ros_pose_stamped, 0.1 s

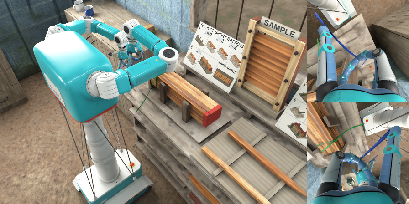R 348 -23 1140, 0 0 -100, -42 91 0, 0, tips 0 -4 111, 87 0 116, 0 7 111, -79 0 120. L 379 157 981, 0 0 -100, -25 97 0, 0, tips 0 6 110, 82 0 119, 0 -5 109, -82 0 119. Base. Camera -325 -1128 2093, 40 58 -71, 78 -62 -6
right_pose: {position: {x: 0.3484, y: -0.0233, z: 1.1400}, orientation: {x: 0.214, y: -0.977, z: -0.001, w: 0.001}}
right_gripper: {position: 0.0000}
right_thumb: {thumb_x: 0.0000, thumb_y: -0.0044, thumb_z: 0.1108}
right_index: {index_x: 0.0866, index_y: 0.0000, index_z: 0.1165}
right_middle: {middle_x: 0.0000, middle_y: 0.0066, middle_z: 0.1107}
right_ring: {ring_x: -0.0787, ring_y: 0.0000, ring_z: 0.1199}
left_pose: {position: {x: 0.3793, y: 0.1566, z: 0.9806}, orientation: {x: -0.125, y: 0.992, z: -0.002, w: 0.001}}
left_gripper: {position: 0.0000}
left_thumb: {thumb_x: 0.0000, thumb_y: 0.0065, thumb_z: 0.1097}
left_index: {index_x: 0.0824, index_y: 0.0000, index_z: 0.1191}
left_middle: {middle_x: 0.0000, middle_y: -0.0048, middle_z: 0.1089}
left_ring: {ring_x: -0.0823, ring_y: 0.0000, ring_z: 0.1192}
base: {forward: 0.0000, left: 0.0000, turn_left: 0.000}

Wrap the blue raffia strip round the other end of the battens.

right_pose: {position: {x: 0.3480, y: -0.0230, z: 1.1554}, orientation: {x: 0.214, y: -0.977, z: -0.001, w: 0.002}}
right_gripper: {position: 0.0005}
right_thumb: {thumb_x: 0.0000, thumb_y: -0.0013, thumb_z: 0.1086}
right_index: {index_x: 0.0865, index_y: 0.0000, index_z: 0.1165}
right_middle: {middle_x: 0.0000, middle_y: 0.0019, middle_z: 0.1076}
right_ring: {ring_x: -0.0788, ring_y: 0.0000, ring_z: 0.1199}
left_pose: {position: {x: 0.3793, y: 0.1561, z: 0.9967}, orientation: {x: -0.125, y: 0.992, z: -0.002, w: 0.001}}
left_thumb: {thumb_x: 0.0000, thumb_y: 0.0046, thumb_z: 0.1083}
left_index: {index_x: 0.0862, index_y: 0.0000, index_z: 0.1164}
left_middle: {middle_x: 0.0000, middle_y: -0.0033, middle_z: 0.1081}
left_ring: {ring_x: -0.0860, ring_y: 0.0000, ring_z: 0.1164}
